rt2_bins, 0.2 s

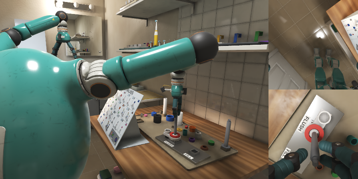R 340 -503 173, 0 -1 -100, 98 -20 0, 16, tips 0 -17 146, 12 16 147, -12 16 146. L 492 193 442, 0 0 -100, 0 -100 0, 126, tips 0 75 145, 12 -74 147, -12 -74 147. Base. Camera -497 -448 463, 96 18 -21, 19 -98 1

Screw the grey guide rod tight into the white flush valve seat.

0 128 127 128 129 129 213 222 128 128 128 128 128 128 128 128 128 128 128 128 128 128 128 0 128 128 128 128 128 128 128 128 128 128 128 128
